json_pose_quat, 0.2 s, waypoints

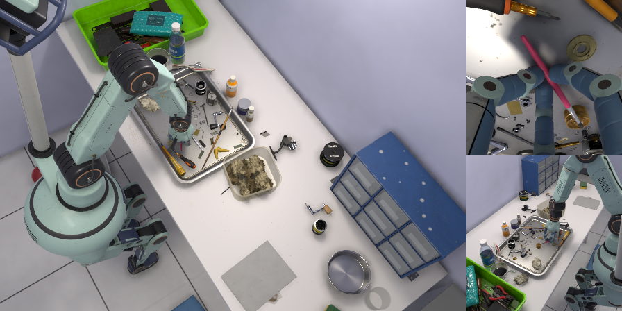R 334 44 22, 7 14 -99, -8 99 14, 7, tips 0 -9 147, 12 7 147, -11 6 147. Camera -45 -685 1513, 30 34 -89, 83 -55 7
{"arm": {"position": [0.334, 0.044, 0.022], "rotation": [0.037, -0.038, 0.996, 0.071], "gripper": 0.007, "thumb": [0.000, -0.009, 0.147], "index": [0.012, 0.007, 0.147], "middle": [-0.011, 0.006, 0.147]}}

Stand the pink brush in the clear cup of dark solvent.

{"arm": {"gripper": 0.000, "thumb": [0.000, -0.004, 0.147], "index": [0.012, 0.007, 0.146], "middle": [-0.006, 0.003, 0.147]}}
